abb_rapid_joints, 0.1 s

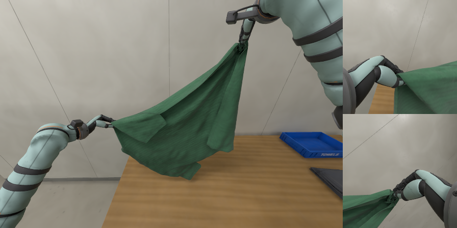R joints 100 55 -34 95 79 -126 92, 521 -227 823, 65 -19 -73, 71 -20 68, 0, tips 11 34 105, 18 42 105, 2 41 103. L joints 24 46 6 115 80 -66 80, 514 245 504, 35 -83 -44, -94 -29 -19, 0, tips 13 -29 106, 18 -41 105, 3 -39 106. Torso joints 424. Base. Head 0 28. Camera 87 1 785, 88 0 -47, 0 -100 0
T_ROB_R: MoveAbsJ [100.3,55.5,-34.2,94.7,78.5,-126.0,92.3], vmax, fine, tool0;
T_ROB_R: g_MoveTo 0.0;
T_ROB_R: Set_thumb [11.3,34.3,104.7];
T_ROB_R: Set_index [17.9,41.7,105.4];
T_ROB_R: Set_middle [1.7,41.1,103.5];
T_ROB_L: MoveAbsJ [24.0,45.8,5.5,115.4,80.0,-65.7,80.3], vmax, fine, tool0;
T_ROB_L: g_MoveTo 0.0;
T_ROB_L: Set_thumb [12.7,-29.2,105.6];
T_ROB_L: Set_index [18.0,-40.8,105.1];
T_ROB_L: Set_middle [3.5,-39.0,105.8];
Set_torso [424.1];
Set_base [0.0,0.0,0.0];
Set_head [0.1,27.9];

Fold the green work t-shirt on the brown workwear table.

T_ROB_R: MoveAbsJ [97.5,58.2,-32.3,96.6,81.4,-124.8,91.3], vmax, fine, tool0;
T_ROB_R: Set_thumb [16.3,64.9,88.1];
T_ROB_R: Set_index [15.3,21.1,94.2];
T_ROB_R: Set_middle [4.0,34.2,99.5];
T_ROB_L: MoveAbsJ [29.8,53.5,5.4,113.0,88.4,-71.7,79.8], vmax, fine, tool0;
T_ROB_L: Set_thumb [16.5,-63.5,88.7];
T_ROB_L: Set_index [14.7,-19.7,93.0];
T_ROB_L: Set_middle [4.6,-28.5,99.4];
Set_base [0.0,0.1,0.0];
